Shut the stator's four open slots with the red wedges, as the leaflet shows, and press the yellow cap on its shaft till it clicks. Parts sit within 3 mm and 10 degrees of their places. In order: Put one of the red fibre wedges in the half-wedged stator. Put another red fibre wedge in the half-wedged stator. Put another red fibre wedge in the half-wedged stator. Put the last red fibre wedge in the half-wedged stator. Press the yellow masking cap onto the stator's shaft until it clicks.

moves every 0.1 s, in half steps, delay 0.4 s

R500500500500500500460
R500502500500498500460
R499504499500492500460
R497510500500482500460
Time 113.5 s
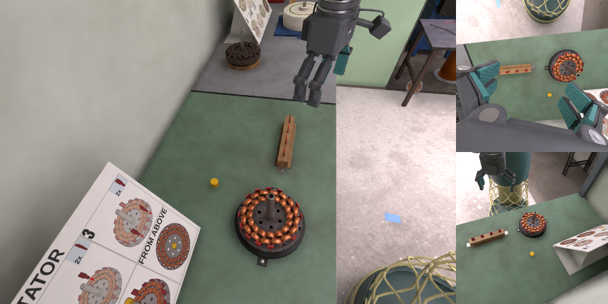C550 R543580356499600500440500420112e659494380

R494520503500474500460
R493528504500468500460
R491532505500464500473
R490534507500464500500e483530534
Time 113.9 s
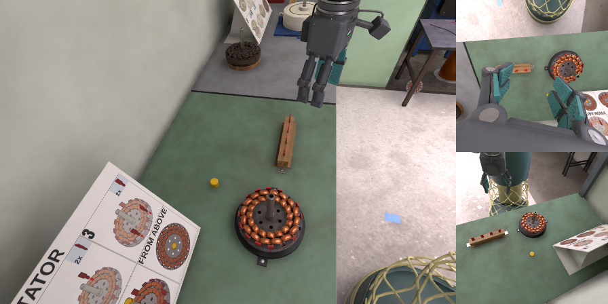C550 R543581356499600500446500416064e658495381

R490534507500464500500e481532536
R491534508500464500500
R491532505500464500500
R491534502500464500500
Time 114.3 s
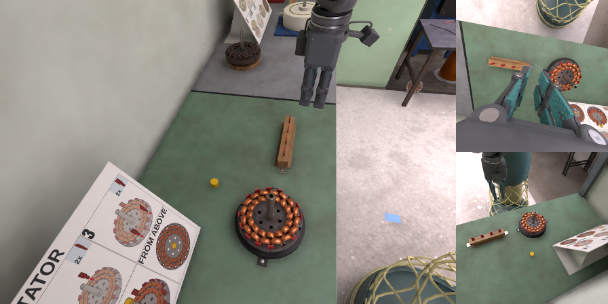C550 R541588357499600500469500405020e654500388

R491534505500464500500
R491534505500464500500e483532532
R491532505500464500500
R491534505500464500500
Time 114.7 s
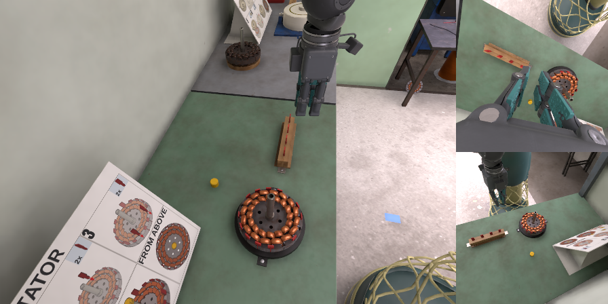C550 R539595358500600500497500400020e650506394

R491534505500464500500
R491534505500464500500
R491534505500464500500
R491534505500464500500e485534525
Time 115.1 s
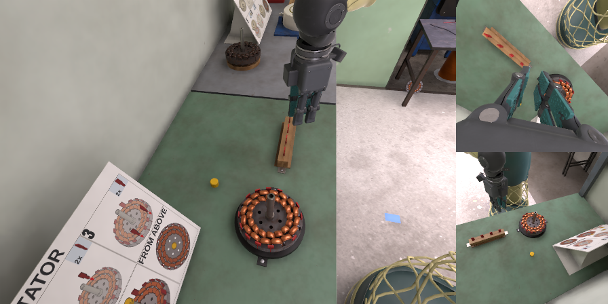C550 R537603360500600500524500403020e647513400

R491534505500464500500
R490534507500464500500
R490532507500464500500
R491534505500464500500
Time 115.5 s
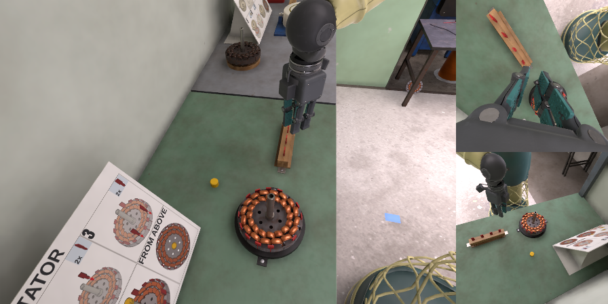C550 R535610361500600500550500413020e643519404

R491534505499464501500e486534521
R491534505499464501500e486536521
R491532505500464500500e486532518
R493532504500466500500e486530515
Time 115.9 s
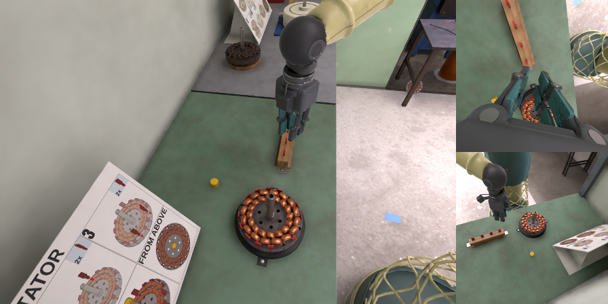C550 R533618363500600500572500431020e639526408

R494534503500466500500e488528514
R494532503500468500500e489526512
R496532501500470500500e489526512
R497526500501478501500e494520511
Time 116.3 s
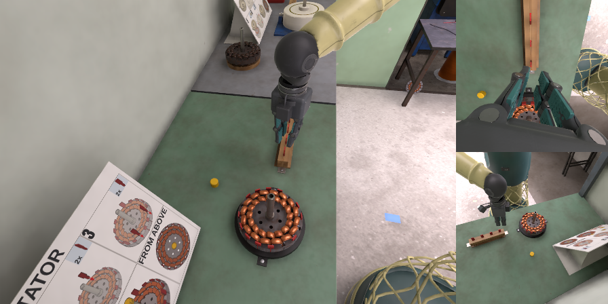C550 R531626364500600500588500453020e636533412

R500520500501488501500e495514507
R500512500e497508503
R500508500500498500500e499504501
hold
